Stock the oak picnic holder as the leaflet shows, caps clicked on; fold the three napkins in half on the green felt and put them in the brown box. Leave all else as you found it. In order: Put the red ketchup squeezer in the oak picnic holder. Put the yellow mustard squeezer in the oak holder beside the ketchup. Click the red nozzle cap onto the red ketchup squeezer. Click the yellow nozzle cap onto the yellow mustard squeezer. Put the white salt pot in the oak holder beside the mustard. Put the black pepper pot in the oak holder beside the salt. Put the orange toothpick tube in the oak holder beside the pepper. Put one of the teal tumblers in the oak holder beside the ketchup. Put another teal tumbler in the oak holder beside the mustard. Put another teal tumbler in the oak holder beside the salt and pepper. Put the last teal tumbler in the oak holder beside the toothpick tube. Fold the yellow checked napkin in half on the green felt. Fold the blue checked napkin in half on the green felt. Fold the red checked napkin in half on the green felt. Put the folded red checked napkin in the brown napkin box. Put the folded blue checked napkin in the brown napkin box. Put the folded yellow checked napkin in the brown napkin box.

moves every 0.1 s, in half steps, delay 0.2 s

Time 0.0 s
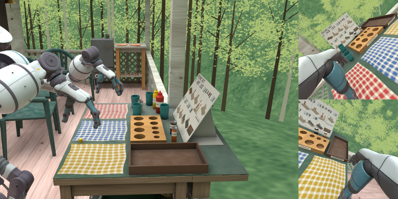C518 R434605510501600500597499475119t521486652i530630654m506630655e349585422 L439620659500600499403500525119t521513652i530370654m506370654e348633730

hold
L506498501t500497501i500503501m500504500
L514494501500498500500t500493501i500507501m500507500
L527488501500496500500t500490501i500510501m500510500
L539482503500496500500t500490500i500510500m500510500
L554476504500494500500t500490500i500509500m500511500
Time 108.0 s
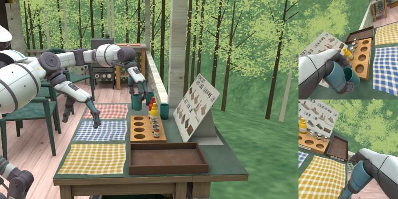C518 R434605510501600500597499475119t521486652i530630654m506630655e349585422 L485618628500600499430500571049t521476653i534407654m509406654e385578723

L506502444
L506510452
L506516466
L507522481
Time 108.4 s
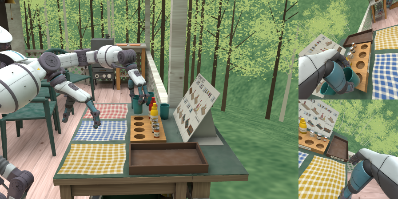C518 R434606510501600500597499475119t521486652i530630654m506630655e349585422 L486619616499600499430500572049t521476653i534407654m509406654e392578717

L505520493t502484497m500508499
L504514497
hold
L500502500
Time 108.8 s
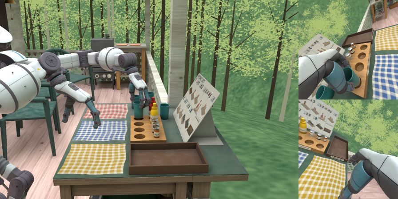C518 R434606510501600500597499475119t521486652i530630654m506630655e349585422 L487623613499600499430500572049t522476653i534407654m509406654e393579716

hold
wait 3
L498502500502500500500
L498506500504500499500
L500506502
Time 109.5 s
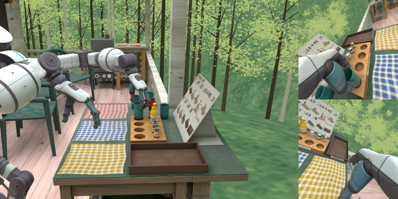C518 R434606510501600500597499475119t521486652i530630654m506630655e349585422 L487623613499600499430500572049t522476653i534407654m509406654e393580716

L500508502
L500508502
L500510500
L500510500e502494498
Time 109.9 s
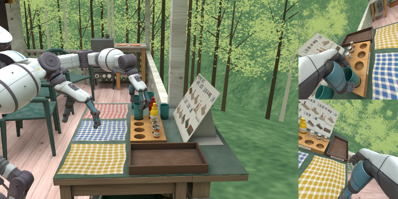C518 R434606510501600500597499475119t521486652i530630654m506630655e349585422 L487625613500600500430499572049t522476653i534407654m509406654e393580716

L500510500
L500510500
L500512500
L500510500
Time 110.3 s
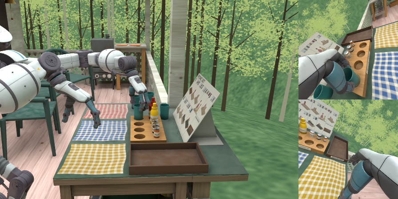C518 R434605510501600500597499475119t521486652i530630654m506630655e349585422 L487627613500600500430499572049t522476653i534407654m509406654e393580716

L500510500
L498510500
L500510500
L500510500
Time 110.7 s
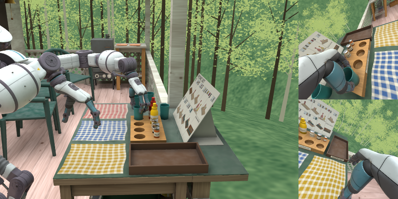C518 R434606510501600500597499475119t521486652i530630654m506630655e349585422 L487629613500600500430500572049t522476653i534407654m509406654e393580716

L500510500
L500510500
L500510500
L500510500
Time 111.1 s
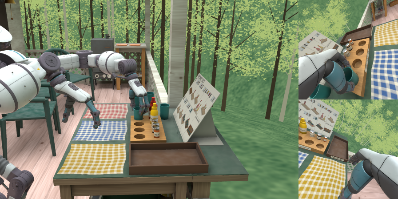C518 R434606510501600500597499475119t521486652i530630654m506630655e349585422 L487632613500600500430499572049t522476653i534407654m509406654e393581716

L500508500
L500500500
hold
hold
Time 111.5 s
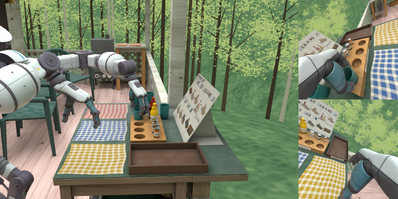C518 R434605510501600500597499475119t521486652i530630654m506630655e349585422 L487633613500600500430500572049t522476653i534407654m509406654e393582716

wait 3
Lt500489498i499506499m500506498
Lt500496500i500502500m500502500
Lt500501500i500499500m500499500
hold
Li500499500m500499500
Lt500501500i500499500m500499500
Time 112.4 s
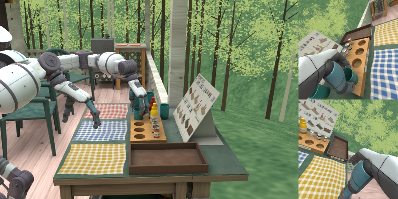C518 R434606510501600500597499475119t521486652i530630654m506630655e349585422 L487633613500600500430500572053t522478653i534405654m509404655e393582716

Lt500503500i500497500m500497500
Lt500508500i500493500m500493500
Lt500508500i499493500
Lt500505500i499496500m500497500
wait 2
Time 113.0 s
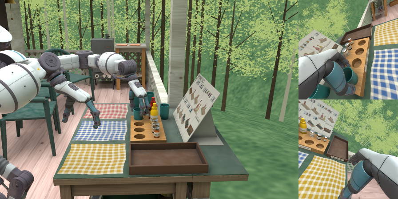C518 R434606510501600500597499475119t521486652i530630654m506630655e349585422 L487633613500600500430500572068t522486653i534398654m509398655e393582716

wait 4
L500494500t500503500i500497500m500497500
L500486500t500505500i500495500m500495500
L500476500
L500466500
L500456500i500499500
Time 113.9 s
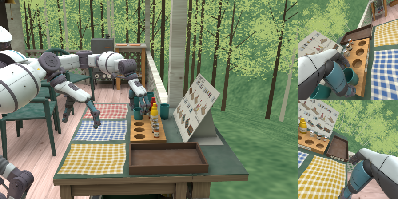C518 R434606510501600500597499475119t521486652i530630654m506630655e349585422 L487630613500600500430500572076t522490653i534394655m509394655e393581716

L501448504
L507442517
L514440534500496500500e493478505
L519444549500494500500
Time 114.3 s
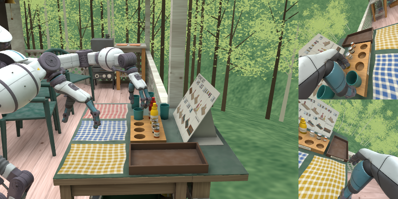C518 R434606510501600500597499475119t521486652i530630654m506630655e349585422 L488619615500600500430500572077t522491653i534393655m509393655e393579716

L527450558500494500500
L539462560500494502500
L553470555502494500500
L565484545502496500500
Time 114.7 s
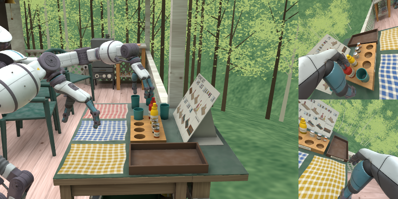C518 R434605510501600500597499475119t521486652i530630654m506630655e349585422 L493608627500600500427500569077t522491653i534393655m509393655e391576717

L572494538500496500500e528492475
L577500531500496500500e533490468
L578502528502494498500
L578508525
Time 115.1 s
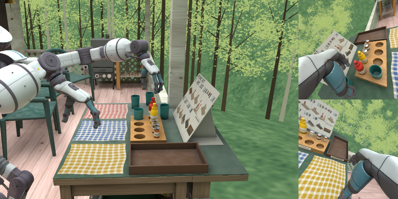C518 R434606510501600500597499475119t521486652i530630654m506630655e349585422 L508606636499600500425499566077t522491653i534393655m509393655e397574712

L573520523502496500500
L554544517
L530568511502498498500
L511578506e499524504
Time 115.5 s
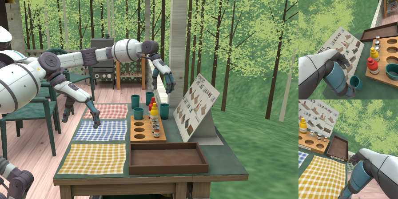C518 R434606510501600500597499475119t521486652i530630654m506630655e349585422 L523610640498600500424499564077t522491653i534393655m509393655e405576704

L502574502e492520510
L500566500e493520507
L500558498
L500548498
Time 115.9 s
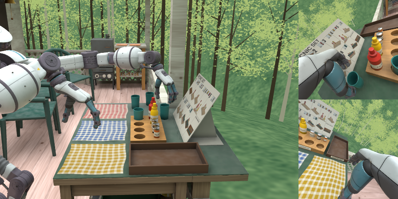C518 R434605510501600500597499475119t521486652i530630654m506630655e349585422 L525626641499600501423499564077t522491653i534393655m509393655e404581705

L500538500
L500524500
L498516500
hold
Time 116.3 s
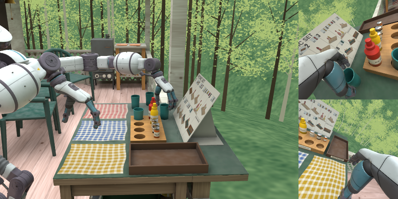C518 R434606510501600500597499475119t521486652i530630654m506630655e349584422 L525634641500600501423499564077t522491653i534393655m509393655e404584705

hold
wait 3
Lt500496500i500504500m500504500
Lt500492500i500507500m500507500
Lt500489500i500510500m500510500
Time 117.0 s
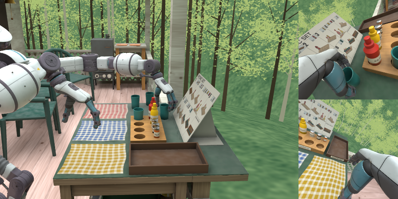C518 R434606510501600500597499475119t521486652i530630654m506630655e349584422 L525635641500600501423499564076t522490653i534394655m509394655e404584705

Lt500489500i500511500m500510500
Lt500490500i500511500m500511500
Lt500499500i500501500m500501500
Lt500495499i500501500m500503499
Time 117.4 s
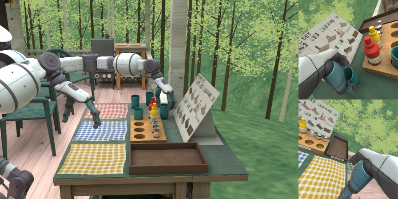C518 R434606510501600500597499475119t521486652i530630654m506630655e349584422 L525635641500600501423499564051t522478653i534407655m509406655e404584705

Lt501488498i499504499m499505498
Lt501485498i499506499m499507498
Lt500485498i499509499m499510498
Lt500485498m500510498
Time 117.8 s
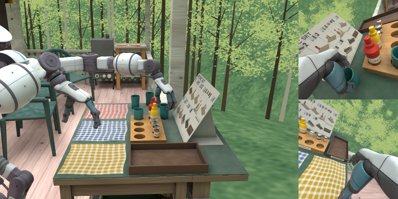C518 R434606510501600500597499475119t521486652i530630654m506630655e349584422 L525635641500600501423499564049t522476653i533407654m509406654e404584705

hold
hold
L500494500t501484497
L500486500
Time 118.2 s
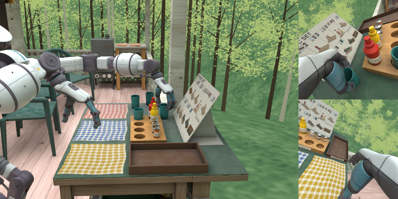C518 R434606510501600500597499475119t521486652i530630654m506630655e349584422 L525635641500600501423499564049t522477653i533409655m509407654e404584705

L502474500
L502464500
L500452500e504478497
L496444501e500474500
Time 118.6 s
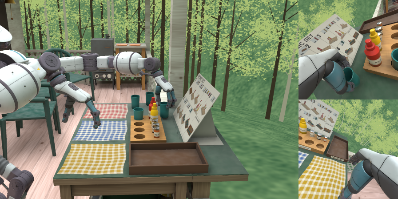C518 R434606510501600500597499475119t521486652i530630654m506630655e349584422 L525630641500600500423500564049t522477653i533408655m509407654e404583705

L487434498e495476505
L473432497e484476515
L451444497
L431462498
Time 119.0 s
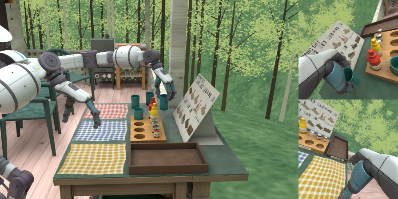C518 R434606510501600500597499475119t521486652i530630654m506630655e349584422 L522617641500600501423500564049t522477653i533408655m509407654e403577706

L422476496
L418482495
L417484493
L419484488e454494539
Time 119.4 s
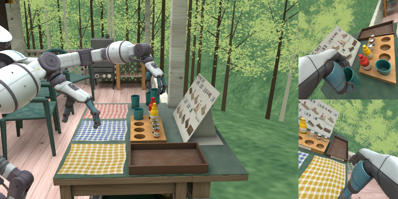C518 R434605510501600500597499475119t521486652i530630654m506630655e349585422 L506611640501600501423500564049t522477653i533408655m509407654e393577716

L423484477498500502500e463492529
L430486462e475496519
L447490445e496494503
L465494429501502504500t500484497
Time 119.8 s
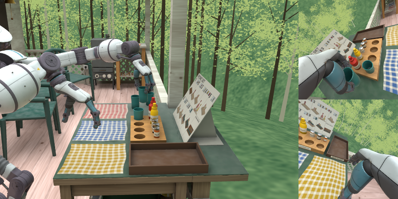C518 R434605510501600500597499475119t521486652i530630654m506630655e348584422 L489607635501600501423500564049t522477653i533408655m509407654e385576723

L485496419501504504500
L499498415
L505500416e544490462
L507498417498502500500e545486457
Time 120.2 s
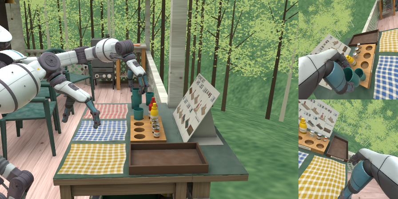C518 R434606510501600500597499475119t521486652i530630654m506630655e349584422 L485606618499600501424498565049t521477653i533408655m509407654e391575717

L507498417498504500500e545488455
L508502419
L508522431
L507544450
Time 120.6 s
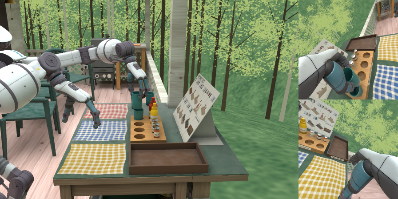C518 R434606510501600500597499475119t521486652i530630654m506630655e349585422 L486606601498600500425498566049t521477653i533408655m509407654e401572708

L508556476500502500500
L505556495
L503548504e495512507
L502538502
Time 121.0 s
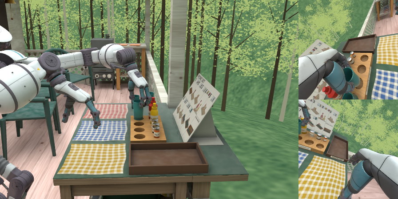C518 R434606510501600500597499475119t521486652i530630654m506630655e349585422 L488617594498600501426498567049t521477653i533408655m509407654e405576704

L502522500
L500516500
L500508502
hold
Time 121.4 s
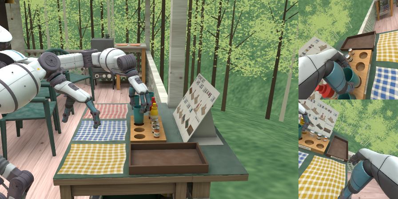C518 R434606510501600500597499475119t521486652i530630654m506630655e349585422 L488623594498600501426498567049t521477653i533408655m509407654e404577704

L500500500
hold
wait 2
L500502500
L500504500
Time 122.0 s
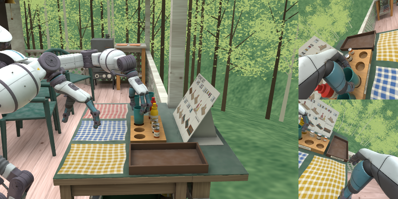C518 R434606510501600500597499475119t521486652i530630654m506630655e349585422 L488623594498600501426498567049t521477653i533408655m509407654e404578704

L500506498
L500508498
L500510500
L500510500
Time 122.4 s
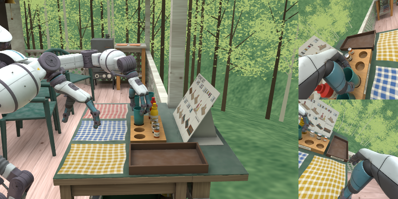C518 R434606510501600500597499475119t521486652i530630654m506630655e349585422 L488624594498600501426498567049t521477653i533408655m509407654e404578704

L500510500
L500510500
L500510500
L500510500
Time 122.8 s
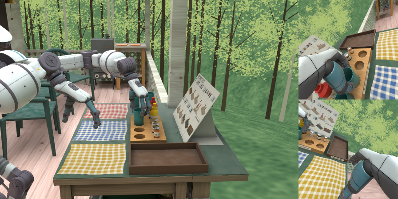C518 R434606510501600500597499475119t521486652i530630654m506630655e349585422 L488627594498600501426498567049t521477653i533408655m509407654e404579704

L500510500
L500510500
L500510500
L500510500
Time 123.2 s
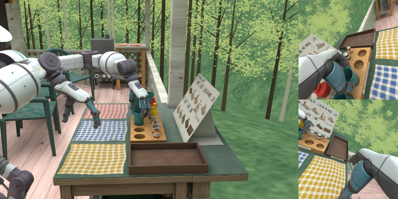C518 R434606510501600500597499475119t521486652i530630654m506630655e349585422 L488629594498600501426498567049t521477653i533408655m509407654e404580704

L500510500
L500510500
L500510500
L500510500
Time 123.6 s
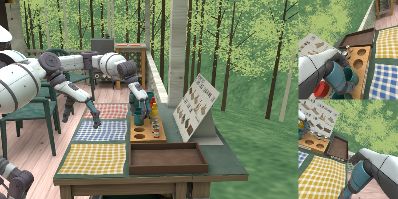C518 R434606510501600500597499475119t521486652i530630654m506630655e349585422 L489631594498600501426498567049t521477653i533408655m509407654e404581704

L500510500
L500508500
L500500500
hold
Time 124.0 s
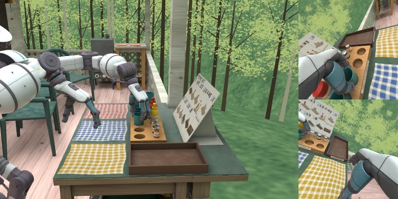C518 R434605510501600500597499475119t521486652i530630654m506630655e349584422 L489632594498600500426498567048t521477653i533409655m509407654e404582705

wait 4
Lt500490499i500504499m500505499
Lt500498500i500501500m500501500
Lt500501500i500499500m500499500
hold
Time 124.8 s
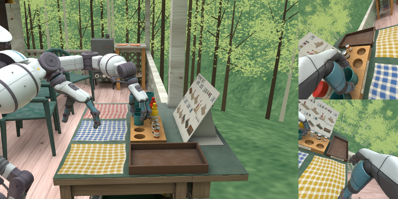C518 R434605510501600500597499475119t521486652i530630654m506630655e349585422 L489632594498600501426498567051t521478653i534408655m509406655e404582704

Lt500501500i500499500m500499500
Li500499500m500499500
Lt500504500i500496500m500496500
Lt500508500i500492500m500493500
Lt500507500i500492500
Lt500504500
hold
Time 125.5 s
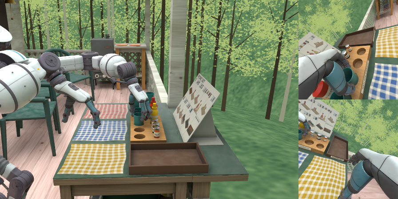C518 R434606510501600500597499475119t521486652i530630654m506630655e349585422 L489633594498600501426498567066t521485653i534400655m509399655e404582704

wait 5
L500494500t500502500i500498500m500498500
L500486500t500505500i500495500m500495500
L500474500m500495500
L500464500
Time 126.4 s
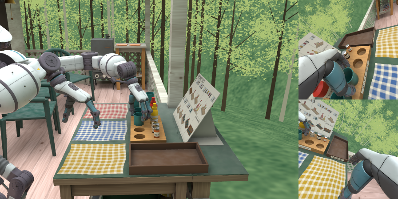C518 R434606510501600500597499475119t521486652i530630654m506630655e349585422 L489631594498600500426498567072t521488653i534396655m509396655e404581704

L500452502
L499444508
L494450532
L488464557500498498500e464488539
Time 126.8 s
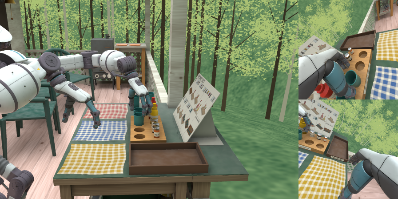C518 R434606510501600500597499475119t521486652i530630654m506630655e349585422 L488621595498600500426498567078t521491653i534393655m509393655e404579705

L484476578e450490552
L481486587
L484490588
L486494588500500500500
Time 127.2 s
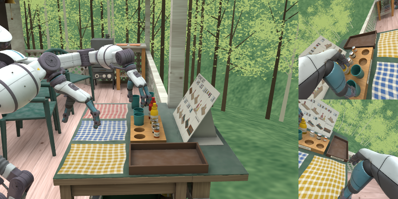C518 R434605510501600500597499475119t521486652i530630654m506630655e348584422 L485615610500600500425500566078t521491653i534393655m509393655e395577714

L487494588
L488496590500500500500
L490498589
L492504589
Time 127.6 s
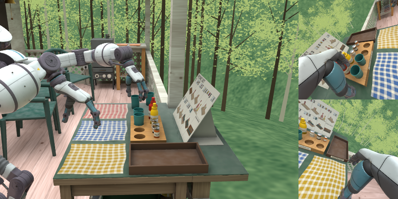C518 R434606510501600500597499475119t521486652i530630654m506630655e348584422 L482614629500600500425500566078t521491653i534393655m509393655e383579724

L494506589
L496506590
L496506590
L496506588
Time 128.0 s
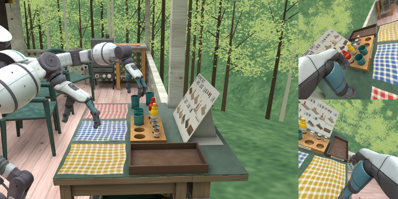C518 R434606510501600500597499475119t521486652i530630654m506630655e348584422 L481615648500600500425500566078t521491653i534393655m509393655e372580731

L496506590
L496506590
L496506588
L495510586
